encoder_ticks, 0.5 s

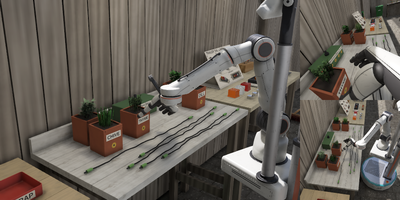R joints -69 11 110 -87 92 153, 468 399 998, 69 26 -67, 36 -93 0, 136, tips 21 -13 176, 30 146 178, 6 146 178, -18 147 173, -40 145 147. Torso joints 410. Base. Camera -813 1206 1573, 80 -50 -33, -53 -85 0
1260,2178,3297,1058,3090,3787,136,21,-13,176,30,146,178,6,146,178,-18,147,173,-40,145,147,410,0,0,2048

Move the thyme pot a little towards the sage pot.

1289,2202,3255,1089,3080,3733,136,21,-13,176,30,147,178,6,146,178,-18,147,173,-40,145,147,410,0,0,2048
